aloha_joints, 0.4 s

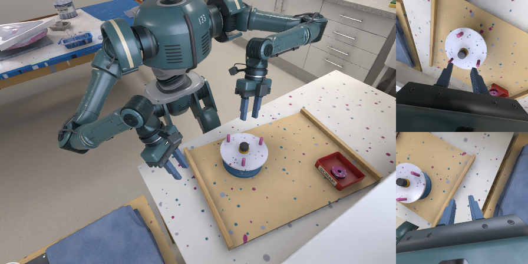R joints 36 48 -23 121 -116 98 11, 454 -236 197, 35 24 -91, 54 -84 -1, 31. L joints 85 39 -82 124 -104 78 -95, 401 57 210, 25 -28 -93, 3 96 -28, 42. Torso joints 395. Base. Camera 809 -357 722, -62 33 -72, 52 85 -6
[1.486, 0.688, -1.435, 2.171, -1.808, 1.366, -1.650, 0.38, 0.627, 0.842, -0.394, 2.109, -2.029, 1.715, 0.195, 0.28, 0.395, 0.000, 0.000, 0.000]

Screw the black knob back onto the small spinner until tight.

done
